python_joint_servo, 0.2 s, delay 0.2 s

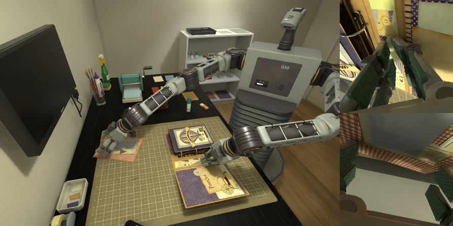R joints 80 27 -74 27 34 -62 67, 867 -560 27, 43 -59 -68, 82 58 1, 106. L joints 84 7 -85 54 108 -71 11, 683 -113 27, -6 -51 -86, 50 73 -47, 14. Torso joints 139. Camera 1170 17 626, -67 -45 -59, -56 83 0
right.servo_j([1.400, 0.464, -1.294, 0.469, 0.591, -1.082, 1.161])
right.gripper.move(0.106)
left.servo_j([1.475, 0.130, -1.483, 0.937, 1.880, -1.242, 0.185])
left.gripper.move(0.014)
torso.move(0.139)

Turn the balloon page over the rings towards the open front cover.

right.servo_j([1.423, 0.594, -1.319, 0.731, 0.646, -1.223, 1.202])
left.servo_j([1.470, 0.131, -1.484, 0.942, 1.879, -1.236, 0.188])
